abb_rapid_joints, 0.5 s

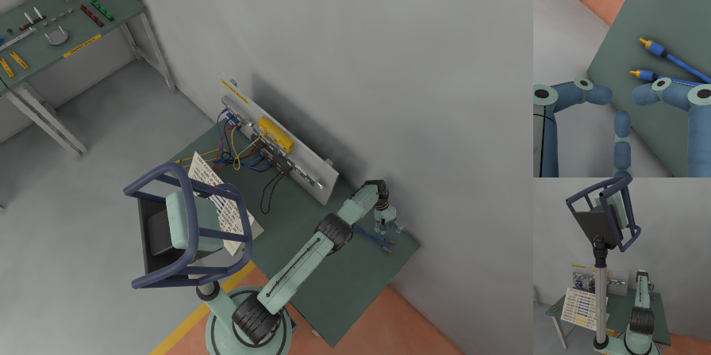R joints -2 72 45 -45 68 -69, 665 -142 853, -2 -66 -75, -5 75 -66, 23, tips 0 -19 133, 17 10 132, -17 10 133. Torso joints 304. Base. Camera 2 -66 2278, 28 32 -90, 72 -69 -2
MoveAbsJ [-1.9,71.8,45.0,-45.0,68.5,-69.1], vmax, fine, tool0;
g_MoveTo 23.4;
Set_thumb [0.0,-19.4,132.9];
Set_index [17.0,10.0,132.2];
Set_middle [-17.1,10.3,132.6];
Set_torso [304.4];
Set_base [0.0,0.0,0.0];

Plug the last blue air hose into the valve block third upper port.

MoveAbsJ [0.3,79.9,35.9,-37.8,69.1,-65.2], vmax, fine, tool0;
g_MoveTo 23.1;
Set_thumb [0.0,-19.0,132.9];
Set_index [17.6,10.5,132.4];
Set_middle [-16.9,9.9,132.9];
Set_base [0.0,0.1,0.0];
